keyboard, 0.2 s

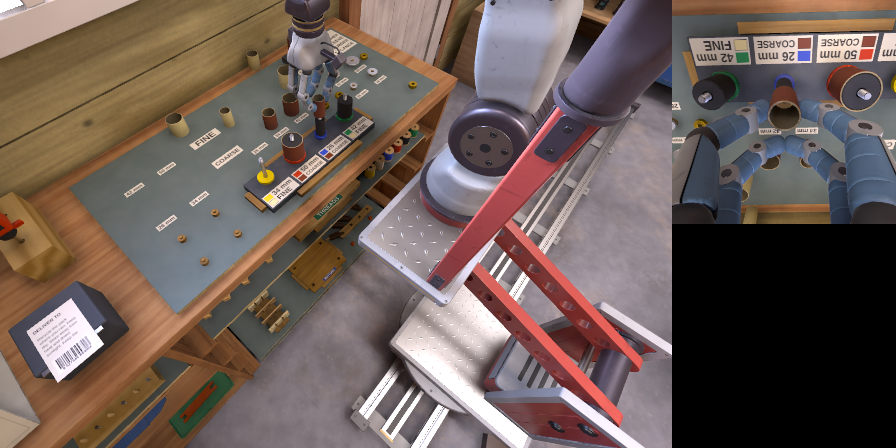R -48 480 606, 0 100 0, -66 0 -75, 22, tips 19 -18 146, 18 20 146, -18 6 142, -18 -6 142. Base. Camera 1444, 1 87 49, 100 -1 0

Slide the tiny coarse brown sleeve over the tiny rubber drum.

> f5 x15
